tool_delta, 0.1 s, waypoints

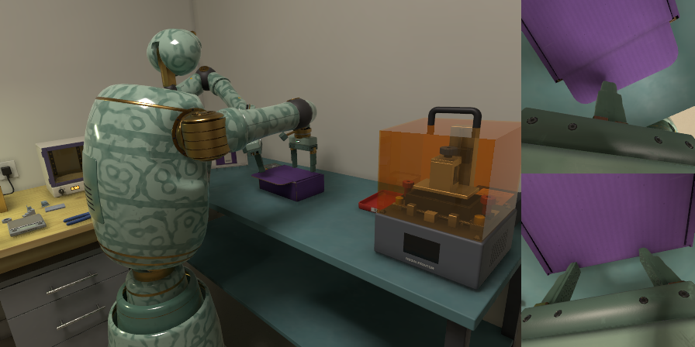R 145 352 1252, 0 100 0, -61 0 79, 90. L -19 326 1169, 21 97 8, -4 9 -99, 0. Base. Camera 435, -2 28 96, 100 7 0

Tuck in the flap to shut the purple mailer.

R499499502500500500501 L513523541512514424501 B500500500
